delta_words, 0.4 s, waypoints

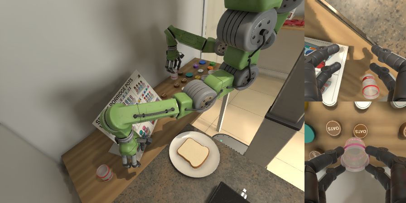R 64 543 909, -1 100 0, -72 -1 -70, 34, tips 18 -25 146, 18 25 146, -18 25 146, -18 -26 146. L -166 556 284, 0 100 1, -16 1 -99, 53, tips 18 34 146, 18 -35 146, -18 -34 146, -18 35 146. Base. Camera 673, -12 67 74, 98 17 0

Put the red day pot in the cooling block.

R right 87 up 6 away 40 tipright 1 close 15t500505499i500493498m500491498r500509498 L left 81 up 1 near 50 ccw 5 tipleft 2 open 1t500500500i500500500m500500500r500500500 B500500500
